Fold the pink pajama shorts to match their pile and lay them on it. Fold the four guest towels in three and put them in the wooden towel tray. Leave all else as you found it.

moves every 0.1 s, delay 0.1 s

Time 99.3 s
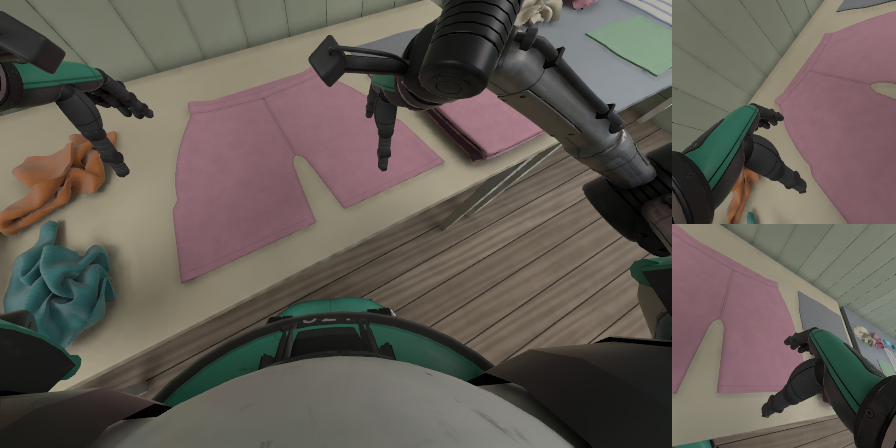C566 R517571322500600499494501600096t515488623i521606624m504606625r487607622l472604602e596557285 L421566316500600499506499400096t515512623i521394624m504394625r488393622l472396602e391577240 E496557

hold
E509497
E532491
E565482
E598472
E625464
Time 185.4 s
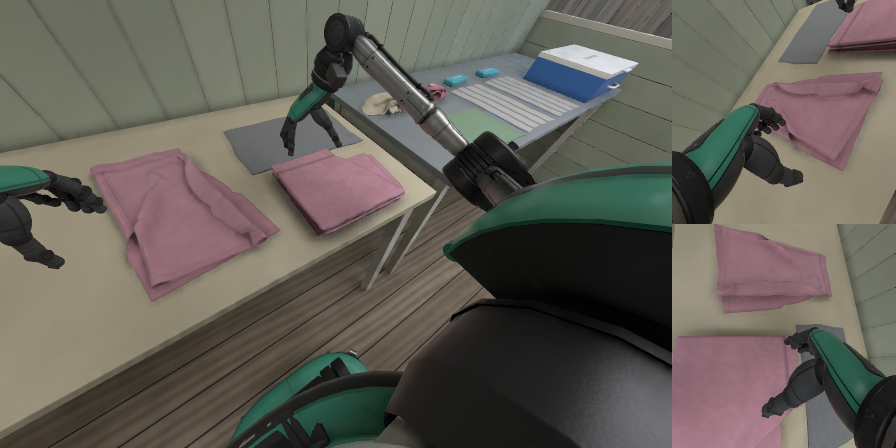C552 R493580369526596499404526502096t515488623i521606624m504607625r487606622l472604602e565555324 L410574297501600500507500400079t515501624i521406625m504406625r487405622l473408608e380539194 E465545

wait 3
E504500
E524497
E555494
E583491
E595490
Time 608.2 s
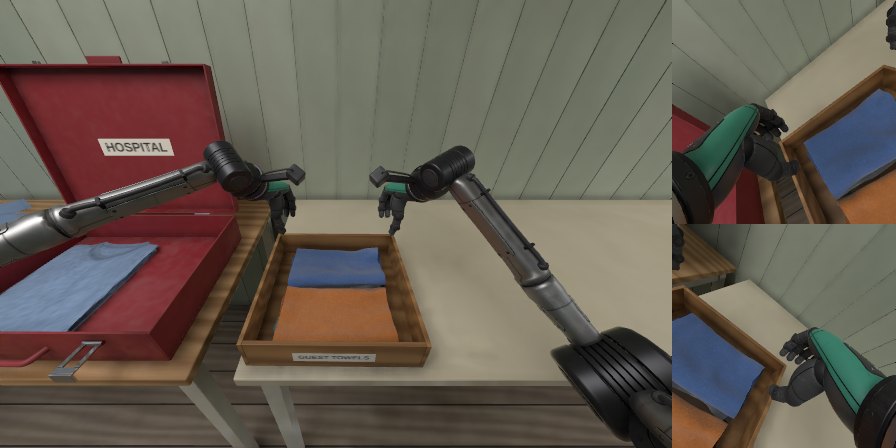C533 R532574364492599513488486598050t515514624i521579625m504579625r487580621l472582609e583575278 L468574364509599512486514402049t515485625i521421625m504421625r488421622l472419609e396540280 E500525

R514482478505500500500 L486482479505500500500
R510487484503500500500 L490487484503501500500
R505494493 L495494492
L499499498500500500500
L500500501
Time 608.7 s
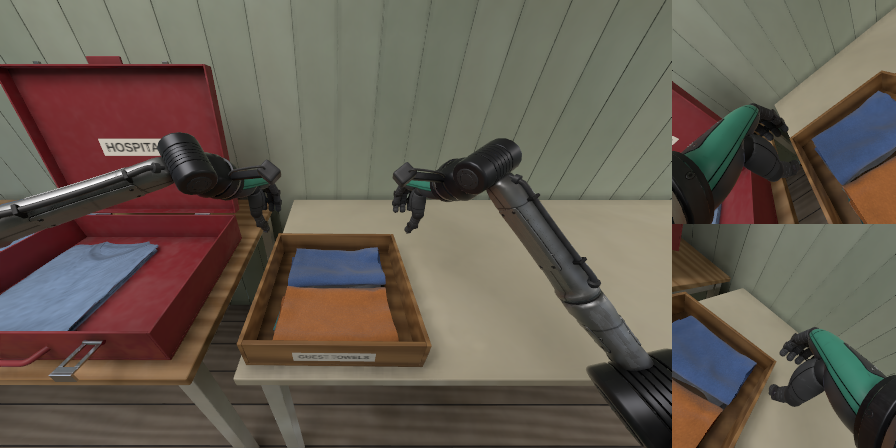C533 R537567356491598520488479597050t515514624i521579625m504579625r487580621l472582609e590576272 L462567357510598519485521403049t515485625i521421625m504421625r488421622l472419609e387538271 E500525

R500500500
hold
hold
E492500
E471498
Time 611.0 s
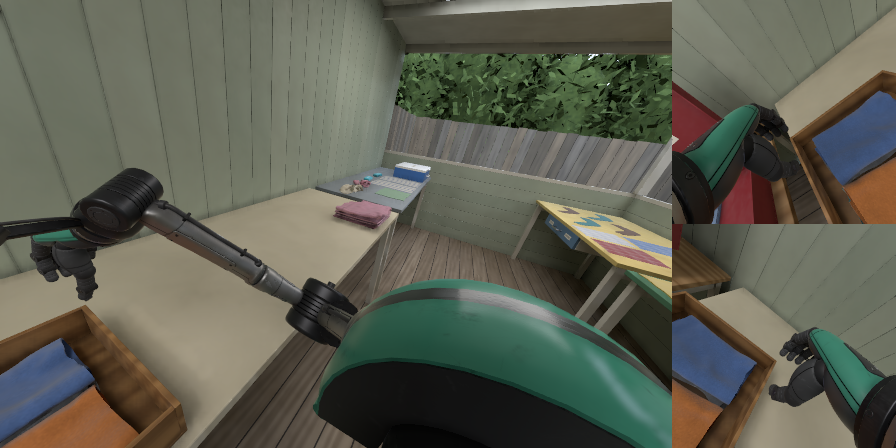C524 R402572322478598502409479535050t515514624i521579625m504579625r487580621l472582609e501580329 L366572256488598518578521441049t515485625i521421625m504421625r488421622l472419609e406542149 E438520

E588514
E619519
E639523
E646524
E640523
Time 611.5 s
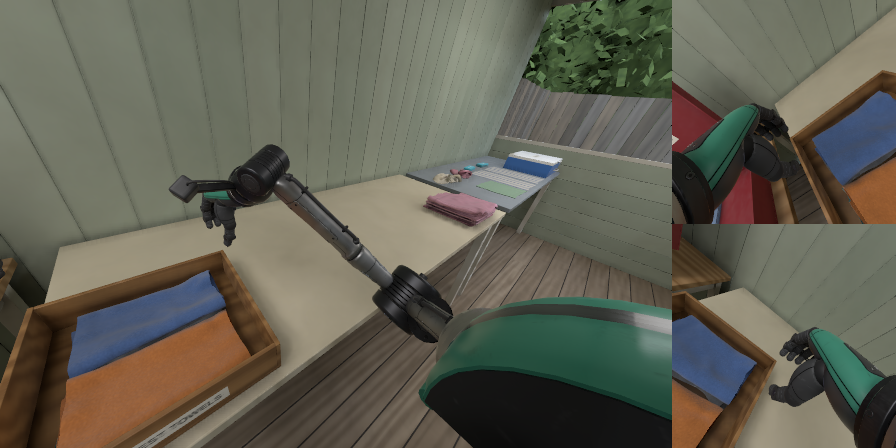C531 R454569354481598511433479572050t515514624i521579625m504579625r487580621l472582609e546577317 L392568311497598521545521413049t515485625i521421625m504421625r488421622l472419609e381539197 E464524

E620519
E590514
E553509
hold
hold
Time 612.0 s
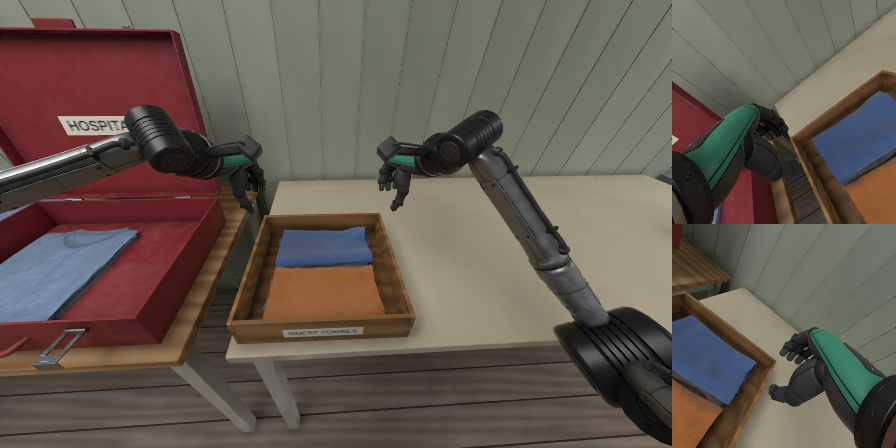C538 R533566358490598519485479597050t515514624i521579625m504579625r487580621l472582609e589574276 L458565356509598520489521403049t515485625i521421625m504421625r488421622l472419609e386536268 E498530

hold
hold
hold
hold
R503496495501500501500t500497500i500503500m500503500r500503500l500503500 L498496495501500500500t500502500i500498500m500498500r500497500l500497500
R505491489502500501500t500492500i500509500m500509500r500509500l500509500 L496491489502500499500t500508500i500492500m500492500r500492500l500492500
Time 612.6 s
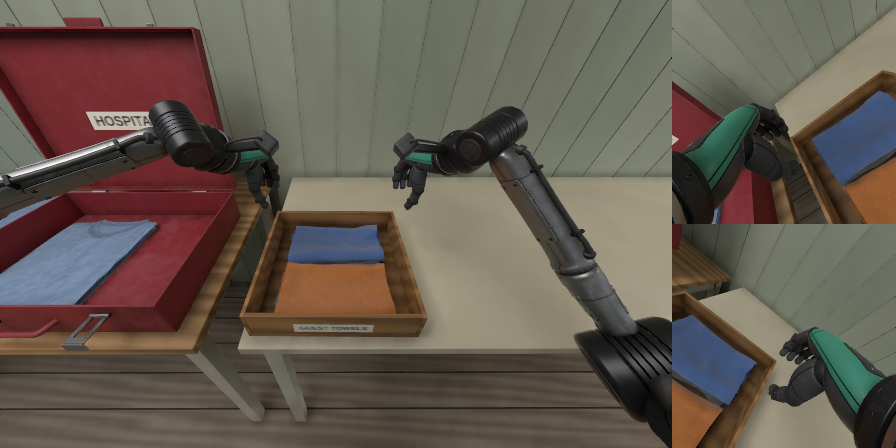C538 R537565356491598520487479597050t515514624i521579625m504579625r487580621l472582609e590574273 L462565357510598519486521403049t515485625i521421625m504421625r488421622l472418609e387536271 E500530

R507486483504500501500t500486500i500514500m500514500r500514500l501510499 L494486483504500499500t500513500i500487500m500487500r500487500l500489498
R508483479505499500500t500483500i500515500m500516500r500515500l501511497 L492483479505500500500t500517500i500484500m500484500r500484500l500488496
R510482478505499500500t500483499i500513500m500517500r500516500l500512495 L491483477505500500500t500517499i500483500m500483500r500487499l501491496
R510482478504500501500t500487499i500510500m500513500r500513500l499511495 L491483477504500499500t500514498i500487499m500486500r500489500l499487494
R510483479504500501500i500507499l499508496 L491483478504500499500r500492500
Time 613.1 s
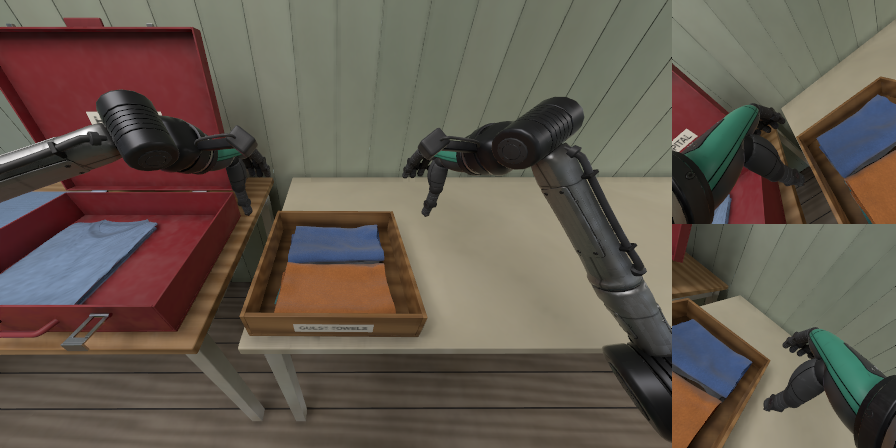C538 R541557347490596527487471595093t515492624i521600626m504601626r487601622l473599605e596574269 L458557348511596527486529405093t515507624i522399625m504399626r487401622l473404607e381535264 E500530

R509483480504500501500i500504498 L491483479504500499500r500494500
R507486483503500501500 L493486483503500499500
R505490488502500500500 L496490488502500500500
R503495494501500500500 L498495494r500499500
hold
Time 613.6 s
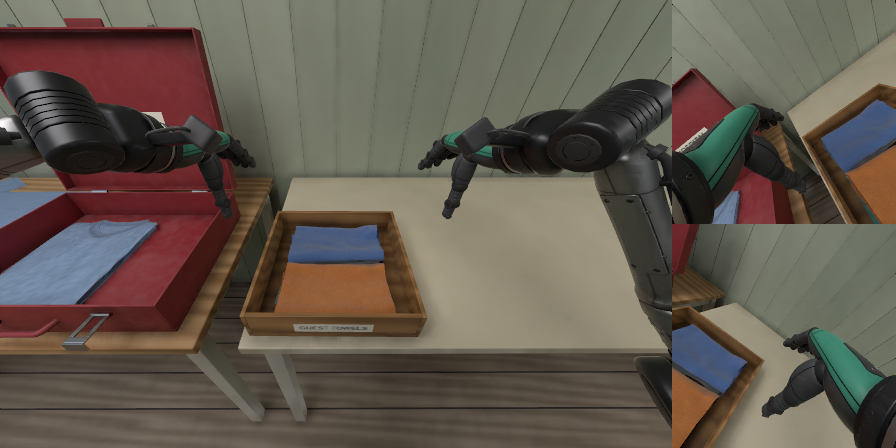C538 R545550339489594533488465593096t515488623i521602626m504606626r487607622l472604602e600574264 L455550340512594533487534407096t515512623i522395624m504394625r487394622l472396602e376534255 E500530

hold
hold
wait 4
B499500500
B491500500
B476499500
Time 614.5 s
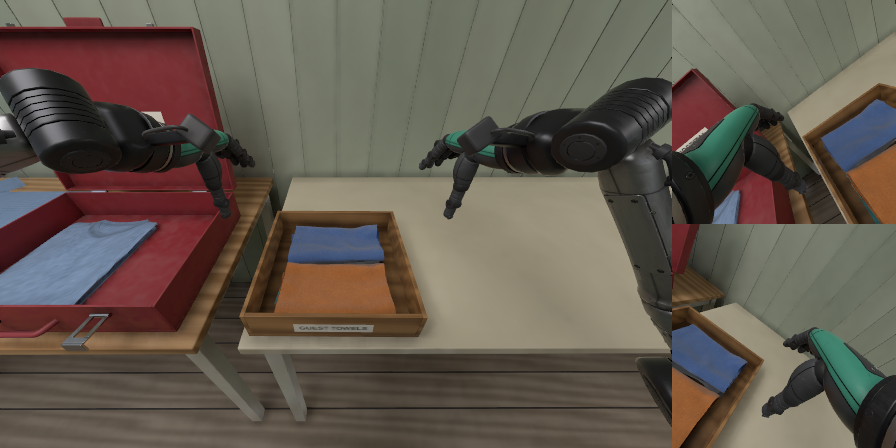C538 R545550339488594533488466593096t515488623i521601626m504606626r487607622l472604602e601574263 L454550339512594533487534407096t515512623i522395624m504394625r487393622l472396602e376534254 E500530

B461499500
B451499500
B448498499
B453498499
B465499500
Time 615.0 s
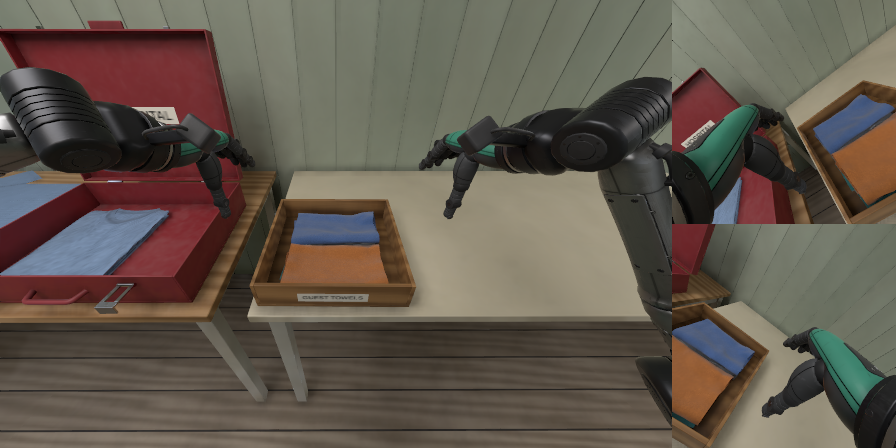C538 R545550339488594533488465593096t515488623i521601626m504606626r487607622l472604602e601574265 L454550340512594533487534407096t515512623i522395624m504394625r487393622l472396602e376534255 E500530

B481500500
hold
hold
hold
hold
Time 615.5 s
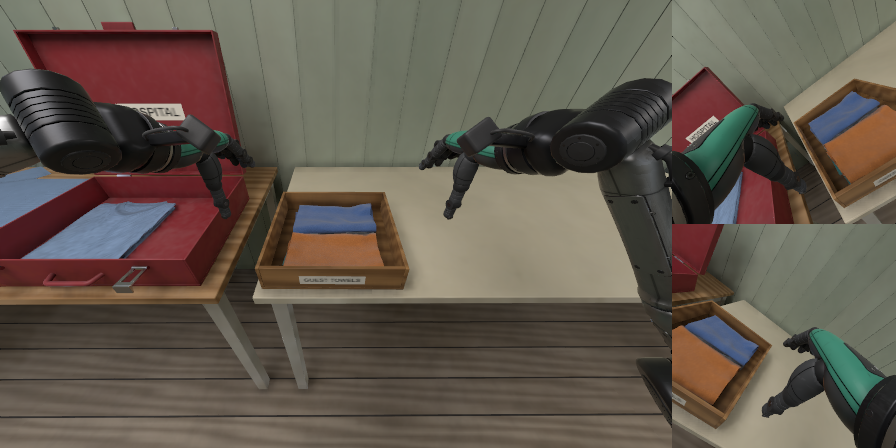C539 R545550339488594533488466593096t515488623i521601626m504606626r487607622l472604602e601574263 L454551339512594533487534407096t515512623i522395624m504394625r487393622l472396602e376534254 E500530

hold
hold
hold
hold
hold
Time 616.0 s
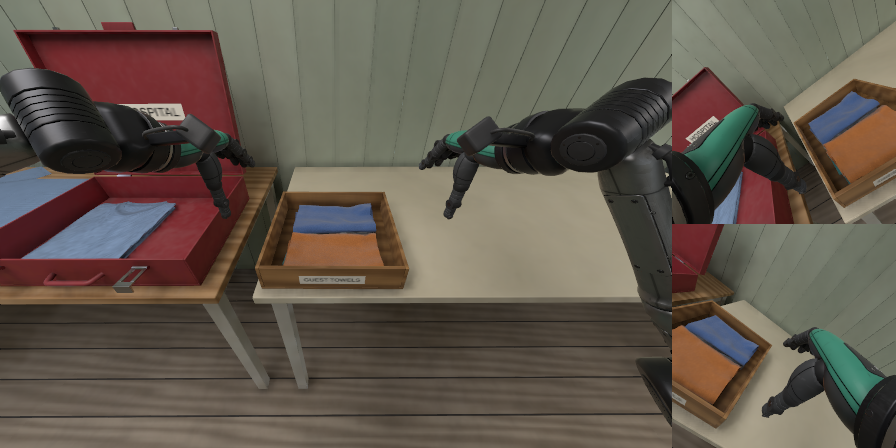C538 R545550339488594533488466593096t515488623i521601626m504606626r487607622l472604602e601574264 L454550339512594533487534407096t515512623i522395624m504394625r487393622l472396602e376534254 E500530

hold
hold
hold
hold
hold
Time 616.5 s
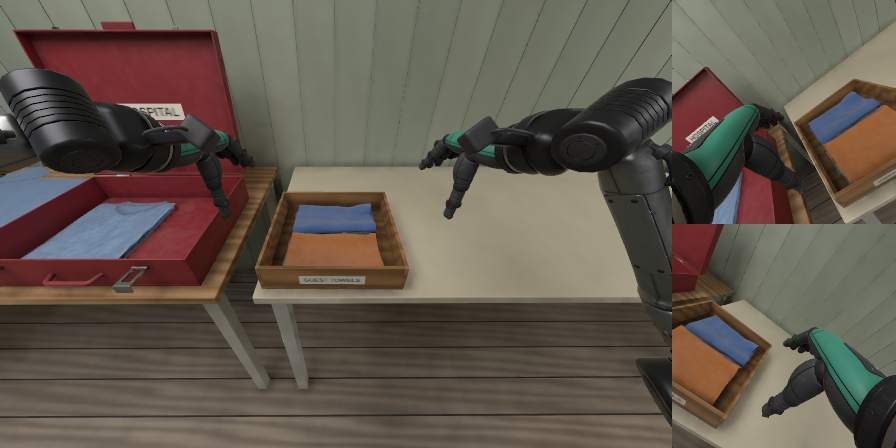C538 R545550339488594533488466593096t515488623i521602626m504606626r487607622l472604602e601574264 L454550339512594533487534407096t515512623i522395624m504394625r487393622l472396602e376534254 E500530

hold
hold
hold
hold
hold
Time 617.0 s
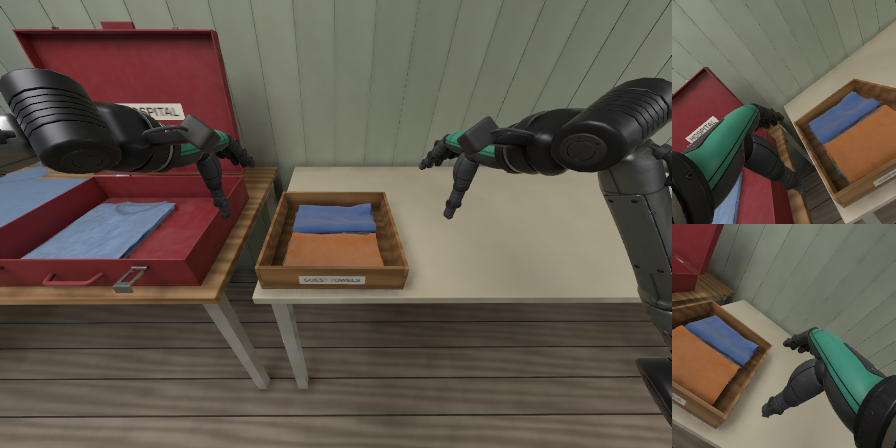C538 R545550339488594533488466593096t515488623i521602626m504606626r487607622l472604602e601574264 L454550339512594533487534407096t515512623i522395624m504394625r487393622l472396602e376534254 E500530

hold
hold
hold
hold
hold
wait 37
done
